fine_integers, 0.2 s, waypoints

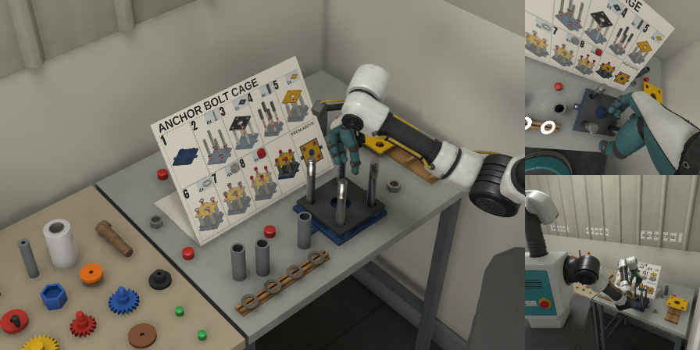R 462 -423 193, -21 24 -95, 62 -72 -32, 54, tips 15 12 124, 24 82 126, 7 81 125, -10 40 66, -21 39 59. Base. Camera 193 784 1237, 27 -70 -66, -94 -34 -2
46152,-42346,19273,-26545,-9887,1616,5448,1511,1200,12425,2402,8155,12554,658,8142,12526,-987,3994,6583,-2110,3950,5916,0,0,0

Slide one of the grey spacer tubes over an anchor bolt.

49020,-38622,19861,-27398,-10328,1237,5425,1503,1234,12424,2407,8167,12522,663,8166,12508,-996,4042,6533,-2080,3953,5920,6,-8,-1
